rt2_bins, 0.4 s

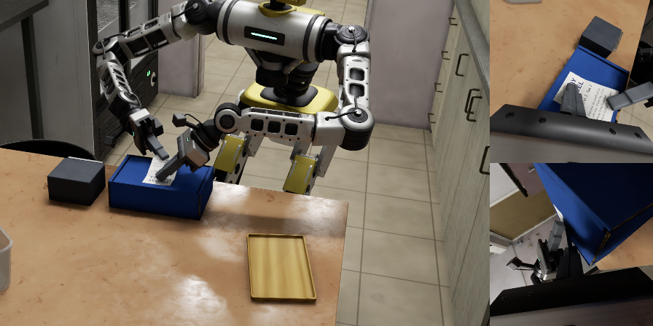R 464 -85 749, 42 87 -27, -36 -11 -92, 0. L 530 -46 741, 41 -58 -70, -82 -57 0, 0. Base. Camera 1663 689 1518, -80 -37 -48, -45 89 6

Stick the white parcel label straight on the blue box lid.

0 128 128 128 128 128 128 227 128 128 128 128 128 128 254 128 128 128
